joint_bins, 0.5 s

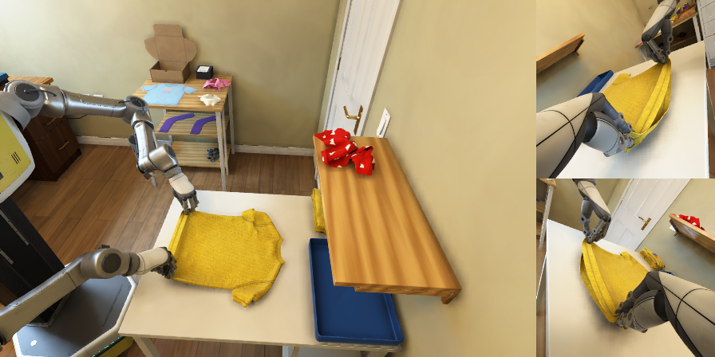R joints 45 56 -71 113 31 -39 44, 615 -137 843, 10 9 -99, 75 65 13, 0, tips 17 44 135, 26 55 136, 8 56 136, -11 51 131. L joints 43 53 -67 113 34 -42 39, 619 134 843, 9 -8 -99, -75 65 -12, 0, tips 18 -46 134, 26 -56 136, 5 -55 135, -11 -52 132. Torso joints 741. Base. Camera 946 -632 1697, -1 76 -65, 100 4 4

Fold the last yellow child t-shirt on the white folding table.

122 129 127 134 123 125 129 0 128 128 128 128 128 128 128 128 128 128 128 128 125 130 124 134 122 127 131 0 128 128 128 128 128 128 128 128 128 128 128 128 128 128 128 128
